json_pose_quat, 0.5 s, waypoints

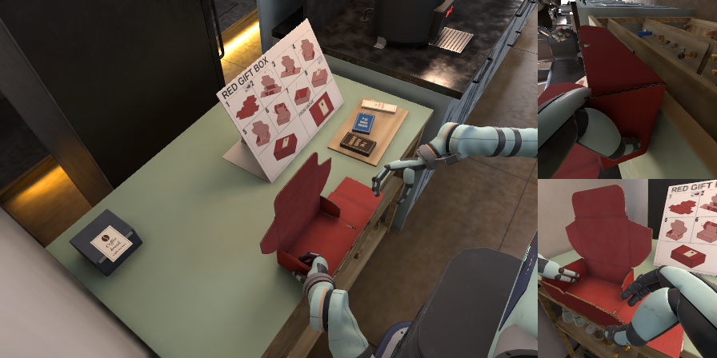R 368 -163 98, -10 76 -64, 98 18 5, 40, tips 13 13 104, 18 65 105, 3 65 105. L 458 92 27, 71 7 -70, -10 99 0, 8, tips 8 -28 104, 18 -49 105, 3 -49 105. Base. Camera 237 406 853, 42 -47 -78, -80 -60 -7
{"right": {"position": [0.368, -0.163, 0.098], "rotation": [0.308, -0.574, -0.702, -0.288], "gripper": 0.040, "thumb": [0.013, 0.013, 0.104], "index": [0.018, 0.065, 0.105], "middle": [0.003, 0.065, 0.105]}, "left": {"position": [0.458, 0.092, 0.027], "rotation": [0.388, -0.047, 0.920, 0.019], "gripper": 0.008, "thumb": [0.008, -0.028, 0.104], "index": [0.018, -0.049, 0.105], "middle": [0.003, -0.049, 0.105]}, "base": [0.000, 0.000, 0.000]}

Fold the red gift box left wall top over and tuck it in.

{"left": {"position": [0.458, 0.093, 0.025], "rotation": [0.390, -0.047, 0.920, 0.019], "gripper": 0.028, "thumb": [0.011, -0.016, 0.104], "index": [0.018, -0.062, 0.105], "middle": [0.003, -0.062, 0.104]}}
